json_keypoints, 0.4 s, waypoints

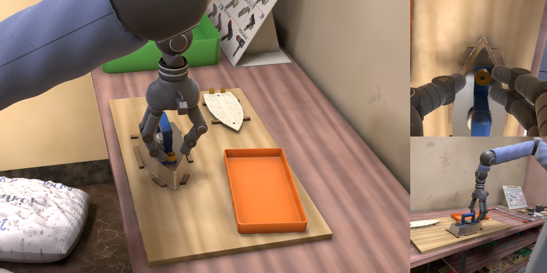R 597 -169 94, 0 0 -100, -99 14 0, 32, tips 0 -28 177, 15 26 178, -15 26 178. Base. Camera 221 -1218 830, 33 78 -53, 93 -38 3
{"arm": {"points": [597.4, -169.5, 214.2, 622.8, -172.8, 94.1, 571.8, -165.3, 94.2], "thumb": [0.0, -28.0, 176.6], "index": [15.2, 26.0, 178.1], "middle": [-15.2, 26.0, 178.1]}, "base": [0.0, 0.0, 0.000]}

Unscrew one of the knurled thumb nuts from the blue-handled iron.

{"arm": {"points": [596.0, -175.2, 200.6, 622.0, -178.2, 80.7, 570.4, -170.7, 80.6], "thumb": [0.0, -27.7, 177.0], "index": [15.2, 26.4, 178.2], "middle": [-15.2, 26.4, 178.2]}}
